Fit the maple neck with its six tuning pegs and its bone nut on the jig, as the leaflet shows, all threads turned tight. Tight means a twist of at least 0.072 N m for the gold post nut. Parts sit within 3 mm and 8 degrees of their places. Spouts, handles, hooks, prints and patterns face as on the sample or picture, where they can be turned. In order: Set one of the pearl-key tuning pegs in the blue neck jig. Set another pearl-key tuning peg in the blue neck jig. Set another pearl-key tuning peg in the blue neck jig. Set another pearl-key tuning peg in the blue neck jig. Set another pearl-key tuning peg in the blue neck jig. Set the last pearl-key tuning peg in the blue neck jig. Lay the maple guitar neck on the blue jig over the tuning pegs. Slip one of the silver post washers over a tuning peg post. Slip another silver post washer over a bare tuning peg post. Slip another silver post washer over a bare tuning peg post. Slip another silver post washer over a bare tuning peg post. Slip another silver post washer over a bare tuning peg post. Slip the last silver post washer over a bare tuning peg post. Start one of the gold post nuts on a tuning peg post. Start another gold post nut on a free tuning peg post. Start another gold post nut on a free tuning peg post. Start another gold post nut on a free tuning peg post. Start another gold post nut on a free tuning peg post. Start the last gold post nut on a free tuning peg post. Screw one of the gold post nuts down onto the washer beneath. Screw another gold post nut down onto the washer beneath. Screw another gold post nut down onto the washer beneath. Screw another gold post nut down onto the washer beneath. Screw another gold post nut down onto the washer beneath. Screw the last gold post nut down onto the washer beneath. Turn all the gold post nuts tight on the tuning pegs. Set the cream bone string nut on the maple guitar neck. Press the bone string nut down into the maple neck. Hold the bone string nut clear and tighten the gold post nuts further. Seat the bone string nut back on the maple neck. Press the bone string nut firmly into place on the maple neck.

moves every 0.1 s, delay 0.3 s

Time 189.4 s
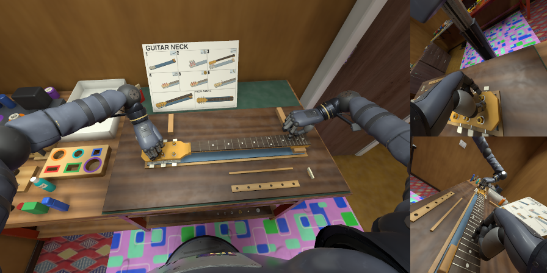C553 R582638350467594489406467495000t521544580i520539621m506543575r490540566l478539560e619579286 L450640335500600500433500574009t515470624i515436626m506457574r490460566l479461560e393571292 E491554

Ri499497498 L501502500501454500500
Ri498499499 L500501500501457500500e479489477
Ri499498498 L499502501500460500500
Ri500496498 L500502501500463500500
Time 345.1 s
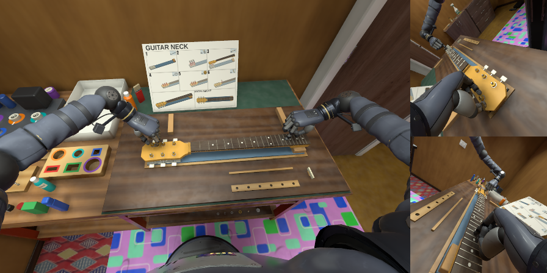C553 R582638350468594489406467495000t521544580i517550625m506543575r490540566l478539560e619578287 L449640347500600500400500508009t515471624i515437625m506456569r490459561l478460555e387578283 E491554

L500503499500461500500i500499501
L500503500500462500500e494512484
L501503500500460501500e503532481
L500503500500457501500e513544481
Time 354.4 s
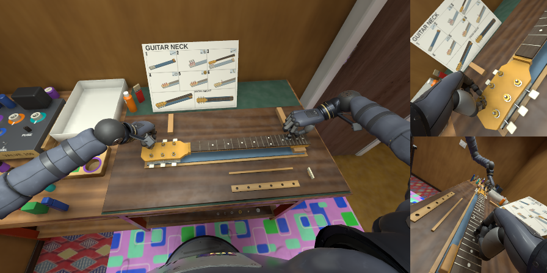C553 R582636350468594488406467496000t521544580i517549625m506543575r490540566l478539560e619578286 L449638346500600500469500405005t518468624i516439625m506456569r491460561l479460555e382590268 E491554

R500493500 L500494500t498502500i500497500m500501503
L500498501i500498501m500500502r500500502
Lm500500502l500500502
Lt499501500r499500502
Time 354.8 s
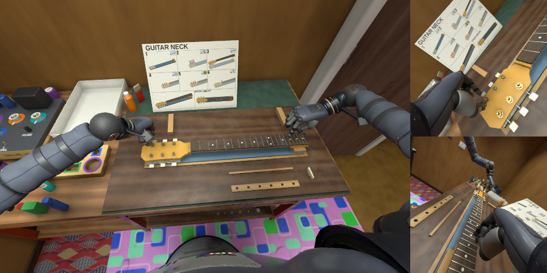C553 R582631350468594489406467496000t521544580i517548625m506543575r490540566l478539560e621575285 L449633346500600500469500405008t516470624i515438625m506457572r491460563l478461557e381588269 E491554

hold
Lt499502501i499497501r500500501
Lt499511502i498486502
Lt499525502i499472501
Lt500535499i500466497r500500501
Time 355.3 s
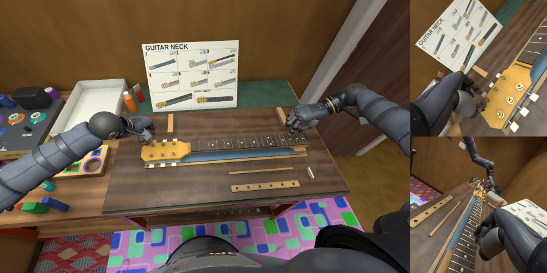C553 R582631350468594489406467496000t521544580i517548625m506543575r490540566l478539560e621575285 L449633347500600500469500405010t515471624i515435626m506457574r490460565l478461559e381588269 E491554

Lt500530497i501473496
Lt501518497
hold
hold
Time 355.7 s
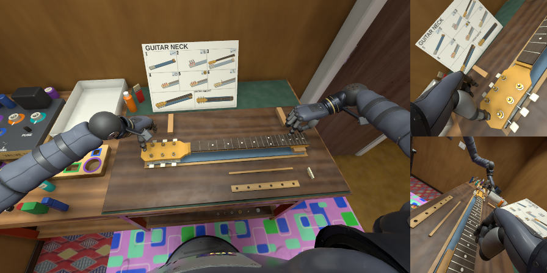C553 R582631350468594489406467496000t521544580i517548625m506543575r490540566l478539560e621575285 L449633347500600500469500405062t515505625i515399625m506457574r490460566l478461559e381588269 E491554

hold
hold
hold
hold
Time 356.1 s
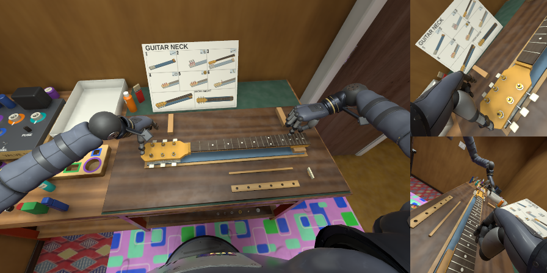C553 R582631350468594489406467496000t521544580i517548625m506543575r490540566l478539560e621575285 L449633347500600500469500405072t515512623i515394624m506457574r490460566l478461559e381588269 E491554

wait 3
Rt500500501i500501500
Rt499499513i498513503
Rt497486535i497534504
Rt495459541i498548500
Rt495448527i499542495
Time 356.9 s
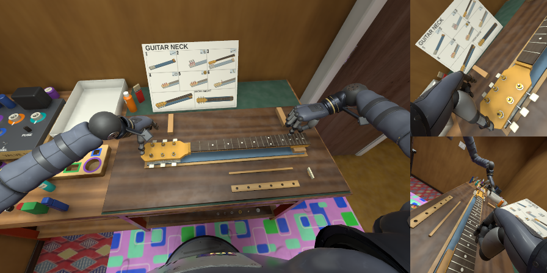C553 R582631350468594489406467496000t521544584i517552626m506543575r490540566l478539560e621575285 L449633347500600500469500405072t515512623i515394624m506457574r490460566l478461559e381588269 E491554

Rt498461509i501525495l501500499
Rt499480499
Rt500492498l501500500
Rt500496499
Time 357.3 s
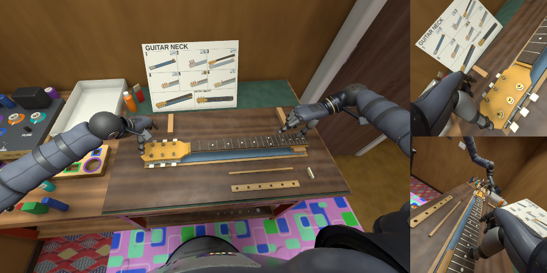C553 R582631350468594489406467496066t515493624i515604624m506543575r490540566l478539560e621575285 L449633347500600500469500405072t515512623i515394624m506457574r490460566l478461559e381588269 E491554

hold
hold
hold
hold
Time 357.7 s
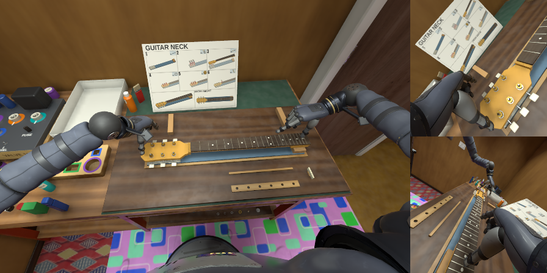C553 R582631350468594489406467496072t515487623i515606624m506543575r490540566l479539560e621575285 L449633347500600500469500405072t515512623i515394624m506457574r490460566l478461559e381588269 E491554

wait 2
R501500497500504499500t500507502i500488502 L500501500500498500500t500487502i500513502
R504499493501509498500t500512502i500483502 L500502500500495500500t500484500i500517499
R508498487501516497500t500511501i500485501 L500502499500493500500t500485497i500515496
R511496481501524495500t500511500i500489500 L500502499500491500500t499489492i500512487
R514495475501533493500t500509500i500496500 L500502499500488500500t500488484i501512485
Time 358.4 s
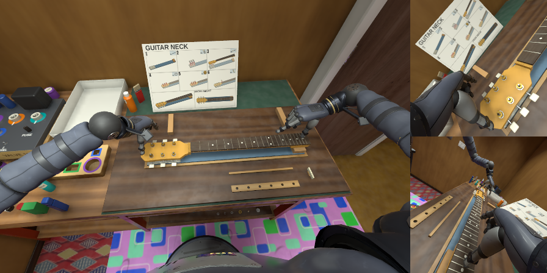C553 R583631349468594490405468499064t515491624i515598625m506543575r490540566l479539560e624573281 L449633346500600500471500404061t515505624i515403625m506457574r490460566l478461559e382589269 E491554

R515496471500539492500t500510500i500496500 L500503499500484500500t500490486i501510488
R516497470498542491500t500503500i500495500m500500499 L500504499500481500500t501489491i501510495
R517499471497542491500t500516499i501481498m500500497r500500498l500501498e502436467 L499504500500480501500t501490497i501509499e511508507
R516501475497537493500t500502500i500499500m501500500r500500501l500501500e498456474 L499504500500481501500t502490499i501507500e511507507
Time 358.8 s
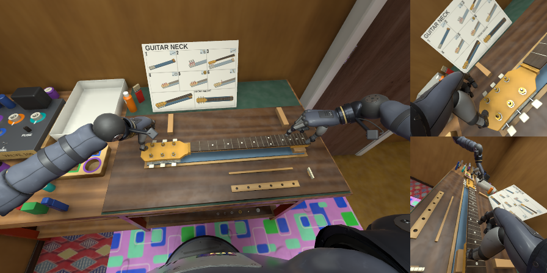C553 R588629339477597504413478543042t515507625i515585626m506543575r490540566l479539560e634552262 L449633347500600500489500401030t516485610i516424609m506457574r490460566l478461559e384592270 E491554

R514501480497532495500t500501500i500502500m500500501r500500501e495464486 L500504500500482500500t501491499i501505500e512508507
R513502482496530495500i499509501r500500501l500500501 L501504500500483500500t500500499i500501500
R511507482495529496500t500498500i500504500e486462520 L500504500500482501500i500504498m500500499r500499499l501500499
R510513482495529496500e485470530 L499504500500481501500t500501500i500502500m500500501r500499500l501500500
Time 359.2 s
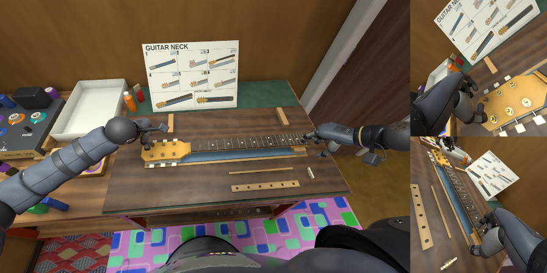C553 R595628329490599507443488581030t515515625i516576625m506543573r490540566l479540559e634530251 L449635346500600500515500401015t517475607i517432608m506457574r490460566l478461559e389595272 E491554

R509523485496525497500e490489532 L500505500500479500500t500497500m500500501
R509533489496518498500e496510530 L501505500500477500500
R506533493498510499500e501519522 L501505500500476500500t500499500i500502500
R504526497499504499500e501518516 L501504500500475500500t501497499i501505498m500500498r500500498l500500499
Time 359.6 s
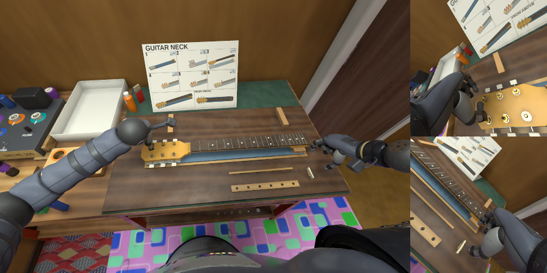C553 R600632321498600503482497598036t515512625i515582626m506543574r490540566l478539560e629519262 L449636346500600500541500409013t517474606i518435607m506457574r490459566l479461559e396599275 E491554

R501515499500501499500e501510509 L500504500500476501500t500499500i500501499m500499500r500501500l500501500
L499504499499478501500t500497499i500503499m500500499r500500499l500500499
L499504499500480500500t500500501i500498501m500500501r500500501l500500501
L501504500500482500500e507491515
